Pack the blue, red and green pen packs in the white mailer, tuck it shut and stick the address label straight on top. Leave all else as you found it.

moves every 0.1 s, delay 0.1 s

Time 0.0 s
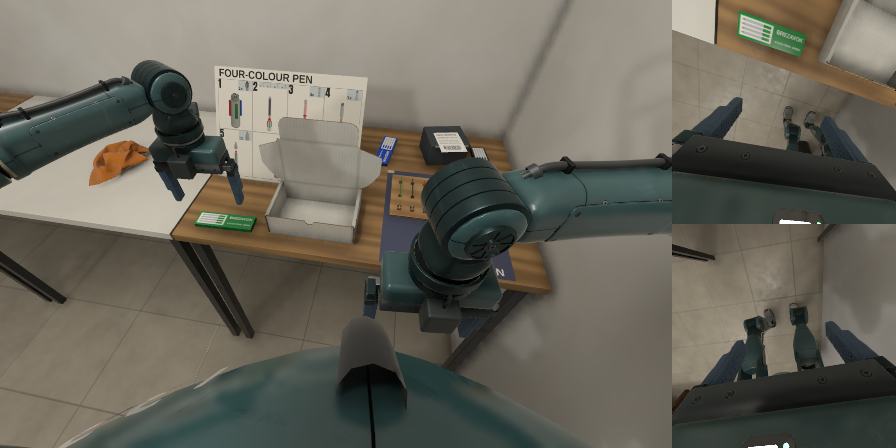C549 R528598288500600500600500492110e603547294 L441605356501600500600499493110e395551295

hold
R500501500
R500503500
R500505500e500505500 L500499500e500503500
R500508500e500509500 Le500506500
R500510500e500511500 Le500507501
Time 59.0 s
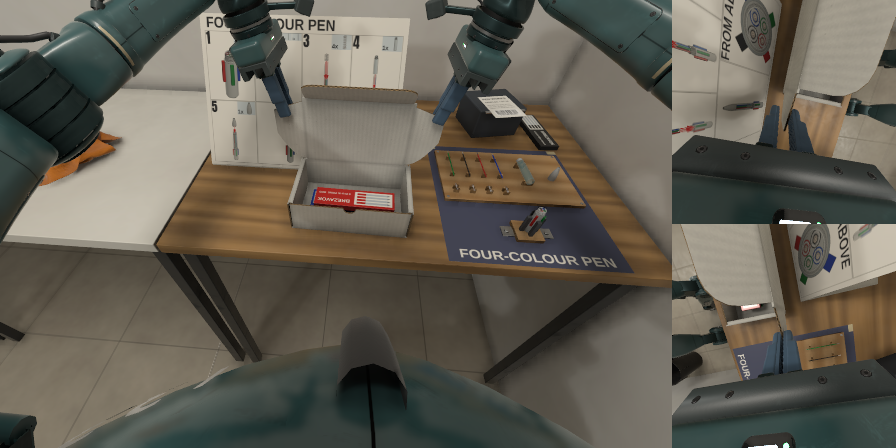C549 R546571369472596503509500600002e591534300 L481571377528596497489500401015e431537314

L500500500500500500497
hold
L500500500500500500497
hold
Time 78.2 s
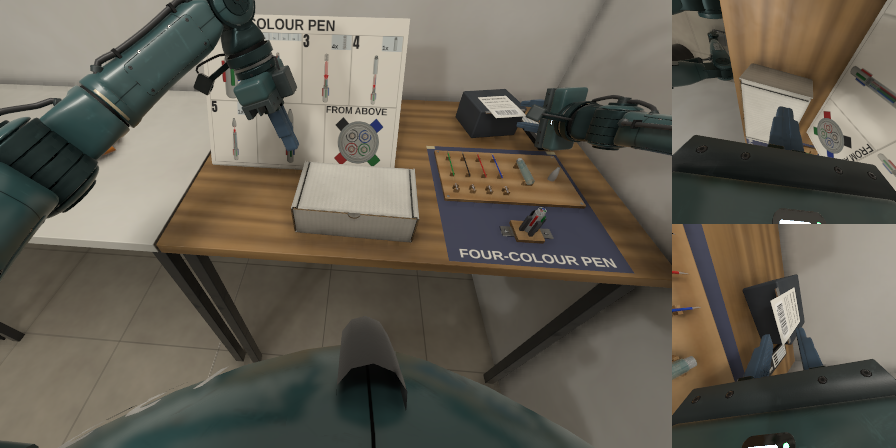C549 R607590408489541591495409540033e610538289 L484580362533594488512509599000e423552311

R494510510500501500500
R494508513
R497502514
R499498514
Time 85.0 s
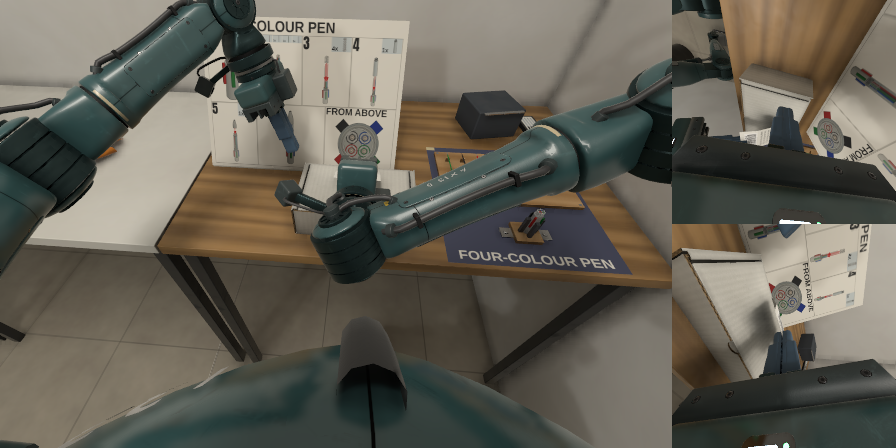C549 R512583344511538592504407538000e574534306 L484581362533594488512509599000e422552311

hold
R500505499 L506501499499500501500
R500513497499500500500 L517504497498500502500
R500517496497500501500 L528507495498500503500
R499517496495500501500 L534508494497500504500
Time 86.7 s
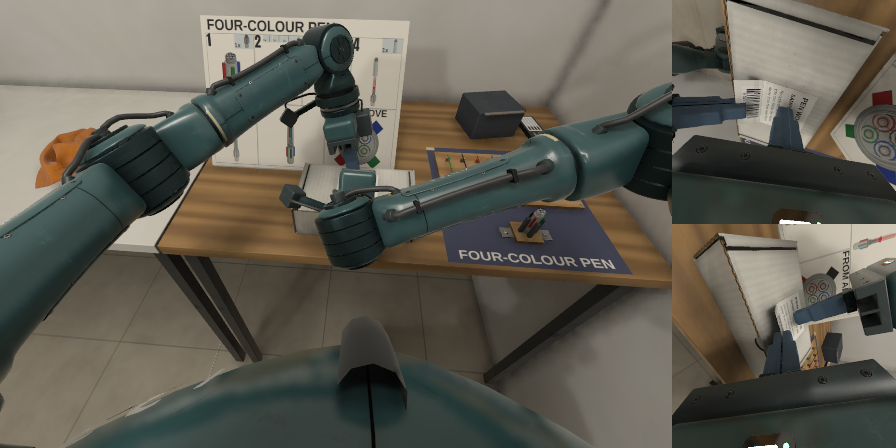C549 R512593343510557582507418556000e577538305 L513595356524595480511518598000e447555314

hold
hold
hold
R500499500500500500510
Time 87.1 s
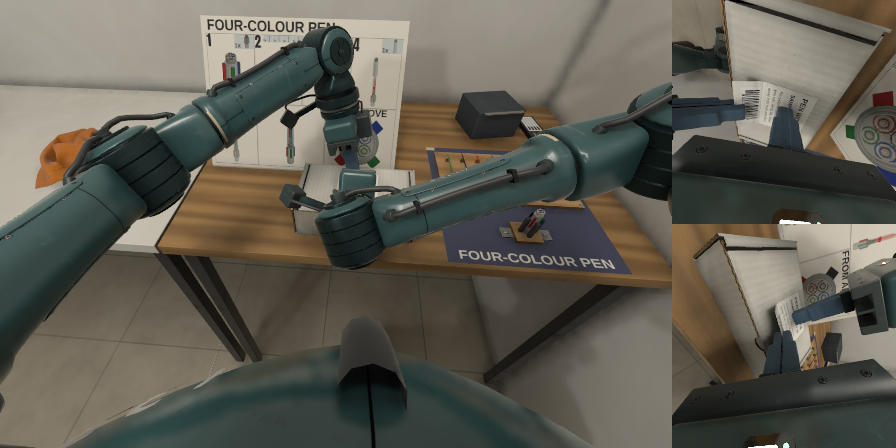C549 R512593343510557582507418556000e577538305 L513595356524595480511518598000e447555314

R500497500
R499497495
R499498491e498497501
R498499489
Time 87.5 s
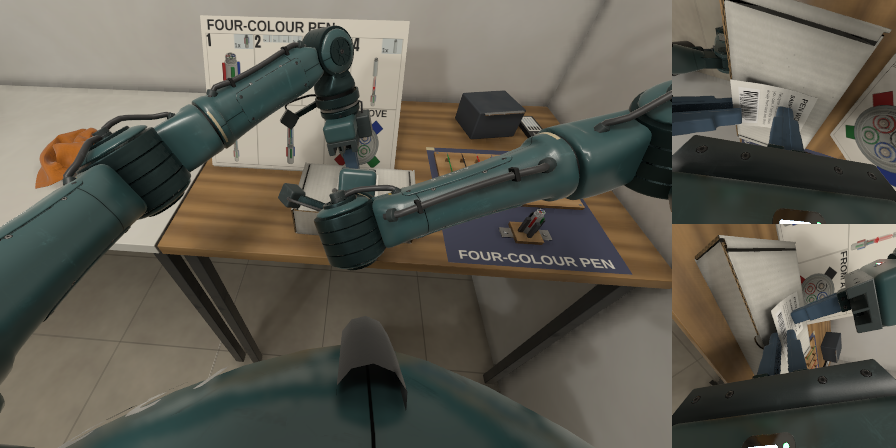C549 R512592342510557582507418556010e577538305 L513595356524595480511518598000e447555314

R499498489
R502497489
R506494488
R512491487 L500494500
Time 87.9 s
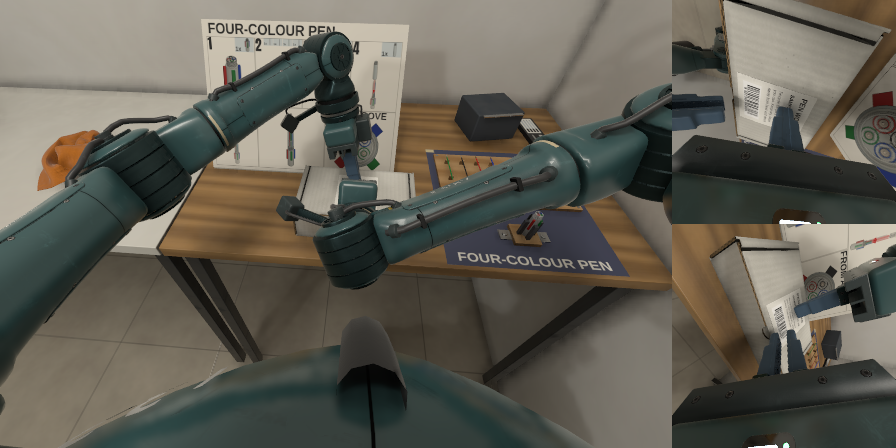C549 R512592337510557582507418556010e576539305 L513597356524595480511518598000e447556314

R517488486 L500489500500500501540
R517488486 L500491499503500502540
R514490488e513491495 L500497498505501503540
R508494494e507493497 L499501498507501504540e493500501
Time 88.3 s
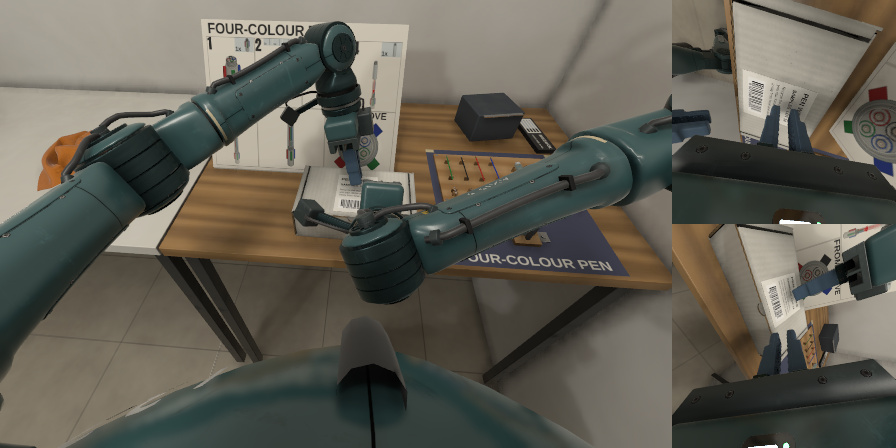C549 R519587330510557582507418556010e582536304 L512593356522596483511515598018e447554314

R503498498 L500501497509500505534
L500499497509500505500
L499502498508501505500
L500501499507501504500
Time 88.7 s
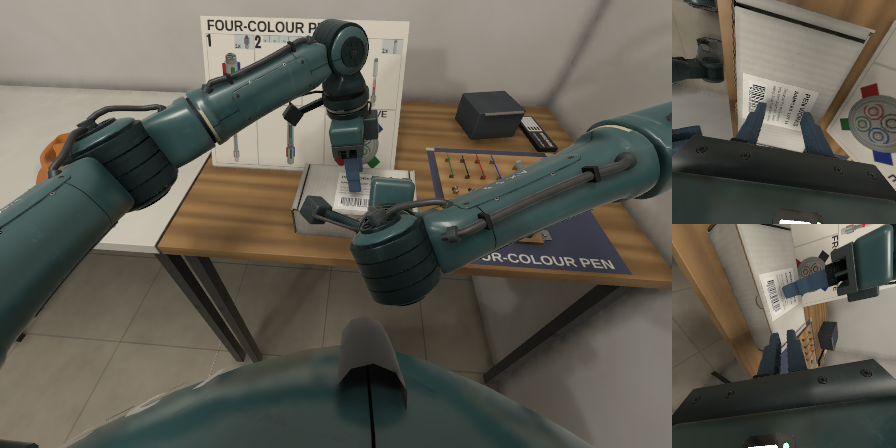C549 R520585329510557582507418556010e584533303 L512592355515599495511503599054e444553315

L500500498506500503500
L500500499
L500501500
L500503500500500500500
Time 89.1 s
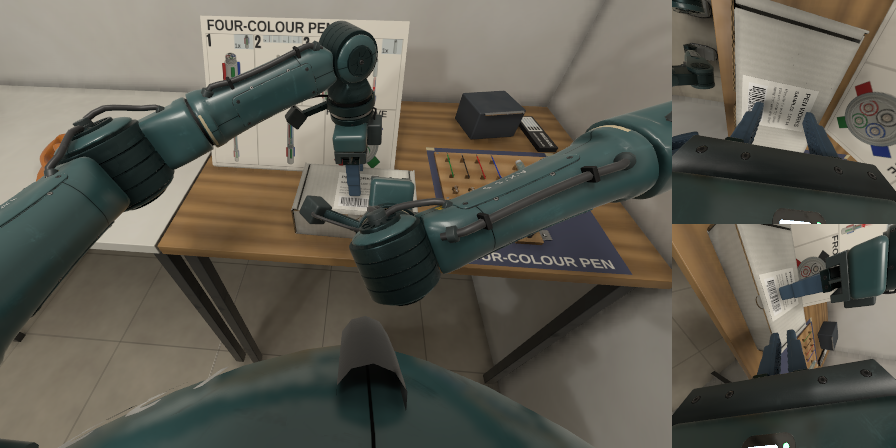C549 R520585329510557582507418556010e584533303 L512593354511599502511497599056e443553314

L500505500501500500500
L500507500
L500507500501500500500
L500506500
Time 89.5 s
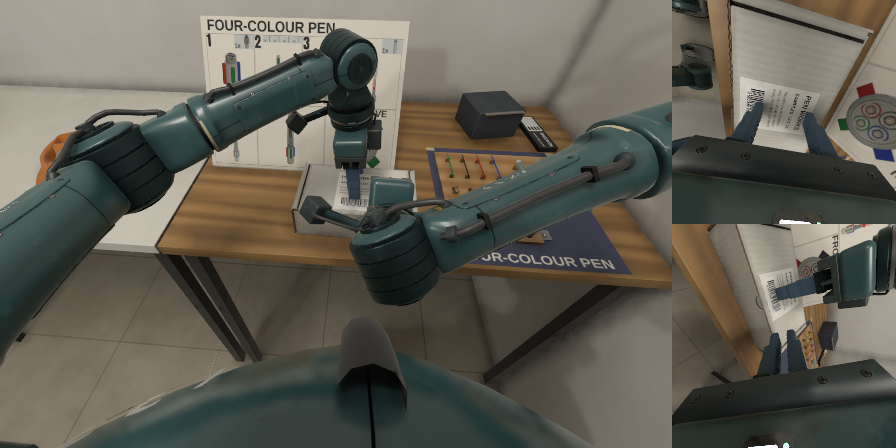C549 R520585329510557582507418556010e584533303 L512595354511599503511495599056e442554314

L500505500501500500500
L500505500499500500500
L500503500497500500500
L500502500497500501500
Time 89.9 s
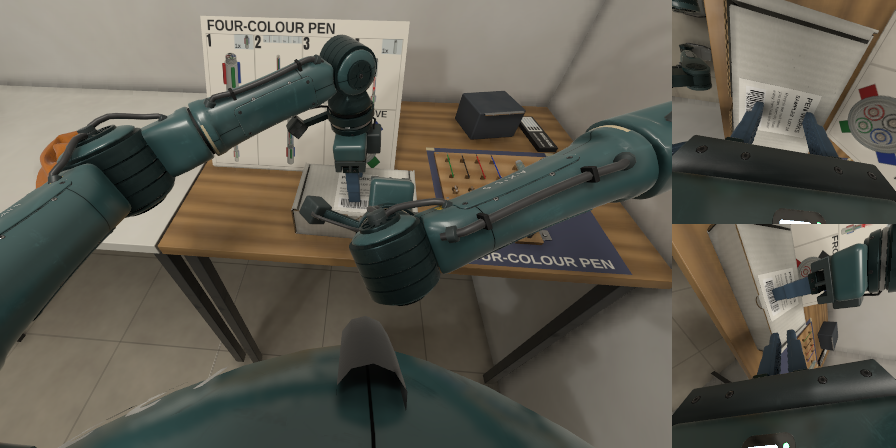C549 R520585329510557582507418556010e584533303 L512596354511599503511496599056e442555314

L500502500497500501500
hold
hold
hold
